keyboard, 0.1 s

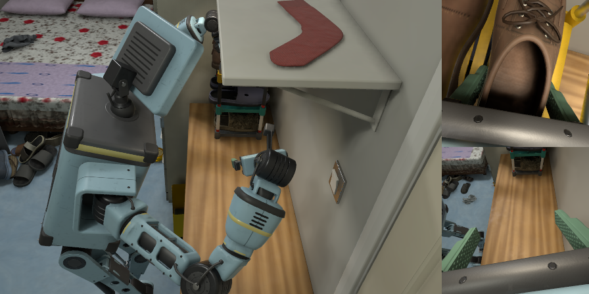R 130 706 799, -10 58 81, 97 -12 21, 110. L 102 789 1521, 50 87 3, 8 -1 -100, 78. Base. Camera 1152, 3 64 77, 100 -5 0

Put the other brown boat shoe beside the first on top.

L> f1 z17
